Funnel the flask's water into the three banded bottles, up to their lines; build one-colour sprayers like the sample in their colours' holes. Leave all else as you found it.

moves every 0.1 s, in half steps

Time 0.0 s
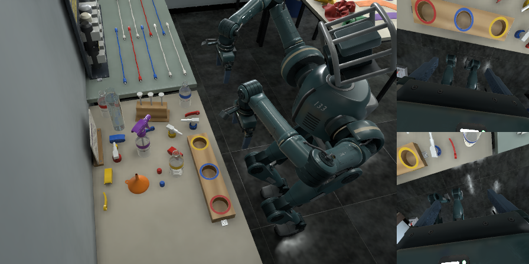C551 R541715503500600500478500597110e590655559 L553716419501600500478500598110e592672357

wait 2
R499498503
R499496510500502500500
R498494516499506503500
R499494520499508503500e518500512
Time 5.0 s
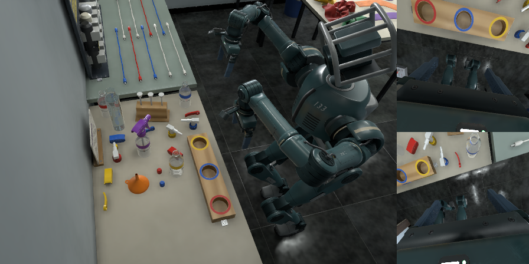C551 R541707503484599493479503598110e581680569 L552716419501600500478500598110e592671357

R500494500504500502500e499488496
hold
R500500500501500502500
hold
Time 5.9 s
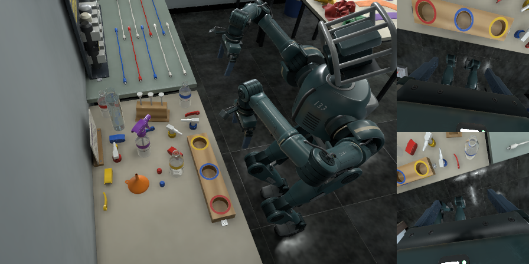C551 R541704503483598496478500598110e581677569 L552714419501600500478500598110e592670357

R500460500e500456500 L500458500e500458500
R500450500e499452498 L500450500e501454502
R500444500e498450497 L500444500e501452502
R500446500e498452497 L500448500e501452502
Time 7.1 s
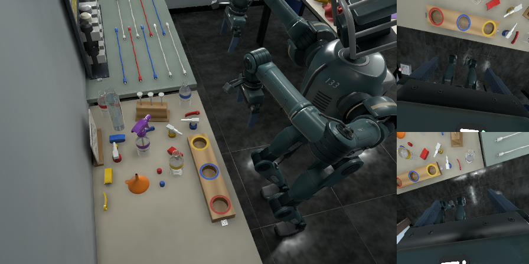C551 R541675503483598496478500598110e581649568 L552685419500600500478500598110e592642357

R500470500e501464502 L500470500e499464498
R500484500e499474503 L500484500e499476498
R500496500
hold
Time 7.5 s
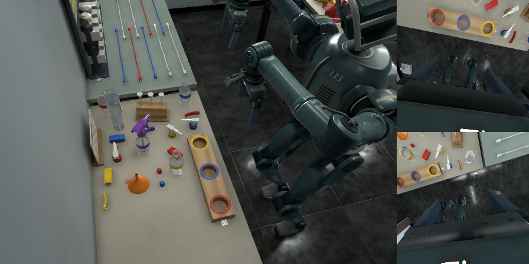C551 R541671503483598496478500598110e581643569 L553681419500600500478500598110e592637357

hold
hold
hold
R489514502500502500460
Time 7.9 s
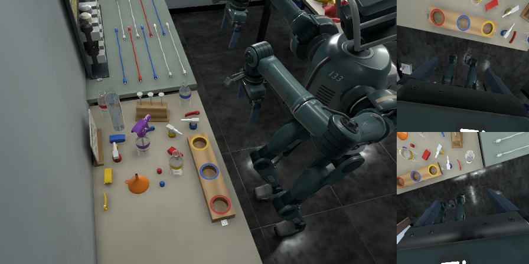C551 R541671503483598496479500598110e581643569 L553681419500600500478500598110e592637357

R476532504500504500460 L500500500
R454562507501508502460
R438586508501510504460
R430602511500512507460
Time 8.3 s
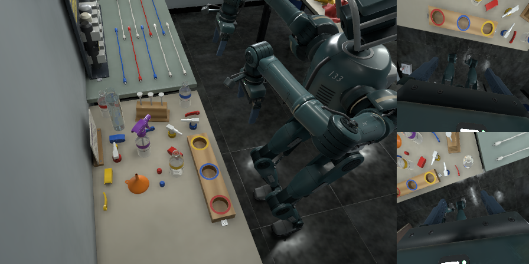C551 R530686504481598497484500599076e579648569 L552681419500600500478500598110e592637357

R427606513500512507466e486526497
R425608514500512507500
R425608514500514507500
R425608517499518510500
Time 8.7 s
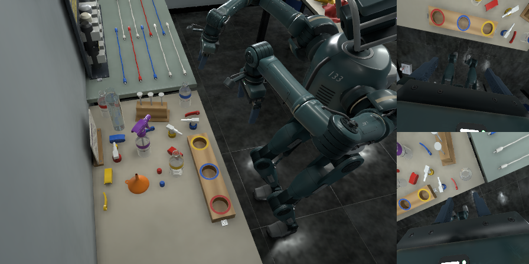C551 R514709507476597499495499600046e574654567 L553681419500600500478500598110e592637357

R427602520499518510500
R433588523499518510500
R443568519499518510500
R467538512500512507500
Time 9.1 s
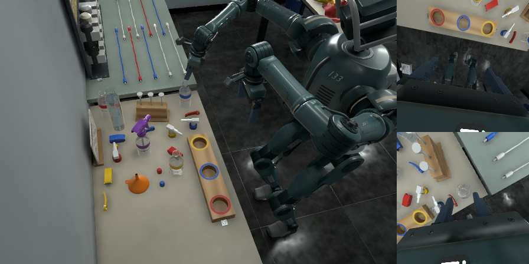C551 R501726511471596502508500600046e569660563 L552681419500600500478500598110e592637357

R488512503
hold
hold
hold
R499516498
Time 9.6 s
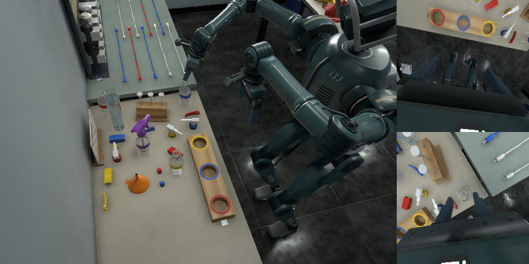C551 R501727511470595503508500600046e569661563 L552681419500600500478500598110e592637357

R495534496
R492548496
R492552498501500502500e487512487
R494544499e492506491
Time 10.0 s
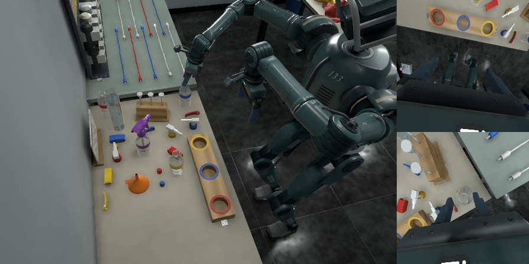C551 R499734510470595503508500600046e567664561 L552681419500600500478500598110e592637356

R496530501
R497514499
hold
hold
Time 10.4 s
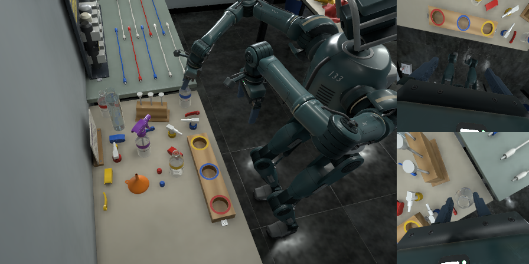C551 R499740510469595503509500600046e566664560 L553681419500600500478500598110e592637357

R500500500
R500500500500500500476
hold
hold
hold
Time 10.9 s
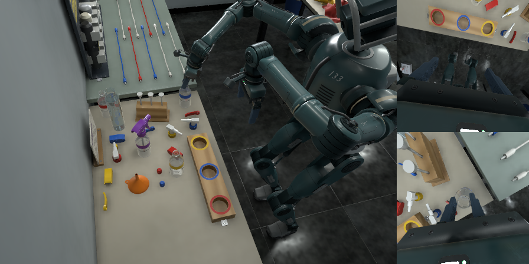C551 R499740510469595503509500600026e566664560 L553681419500600500478500598110e592637357

hold
hold
R500500500500500500495
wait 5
R501476497 L512504489
R502450489500498500500 L529508476
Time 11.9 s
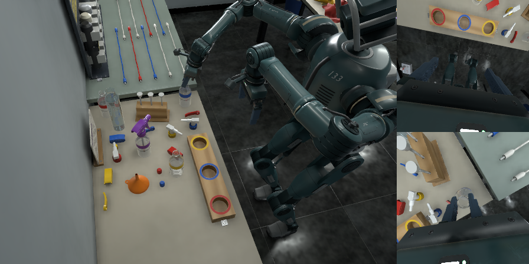C551 R499737509469595503508500600025e566664560 L554682417501600500478500598110e592637356

R512434456500490500500 L555512453
R522436421500482500500 L575516436
R525440397500478500500 L585520426
R528450390500476500500 L584520427e579520428
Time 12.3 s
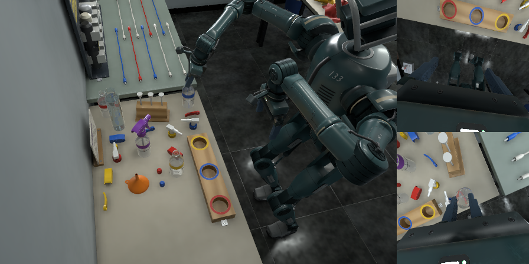C551 R503724492469595499495500600025e563659556 L570686404500600500478500598110e604641341

R529462385500476500500 L564514445e567514448
R529474382500474500500e465480437 L542508465
R528486380499474498500e464480425 L519504485
R530494379499476498500
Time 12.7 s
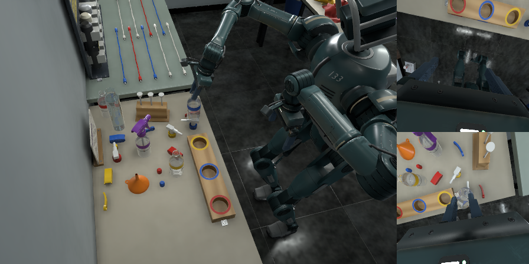C551 R510719467470595493476500597025e556654542 L578687398500600500478500598110e614643334

R532498378500476500500 L500500500
R533500377498476501500
R533502377498476501500
R532506378498476501500
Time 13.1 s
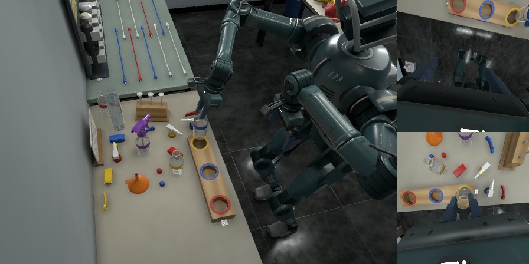C551 R517719444471595488462500592025e550654523 L578687398500600500478500598110e614643334

R532516378500474500500
R529524382500474500500
R531530388498476501500
R528530397498478501500e506522412
